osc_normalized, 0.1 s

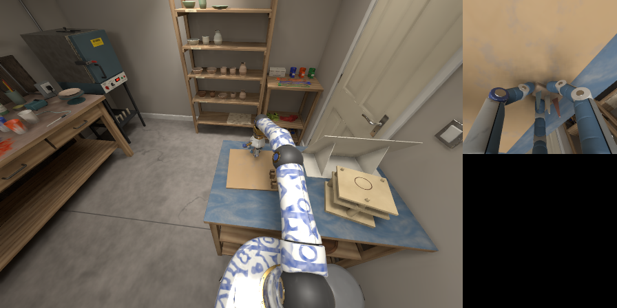R 724 97 30, 10 2 -99, 99 12 10, 26, tips 0 -19 147, 19 11 147, -19 11 147. Base. Camera 20 161 721, 70 9 -71, 12 -99 0

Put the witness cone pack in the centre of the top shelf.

[0.000, 0.000, 0.000, 0.000, 0.000, 0.000, 0.87, 0.000, 0.037, -0.011, -0.039, -0.027, -0.017, 0.046, -0.026, -0.017, 0.000, 0.000, 0.000]
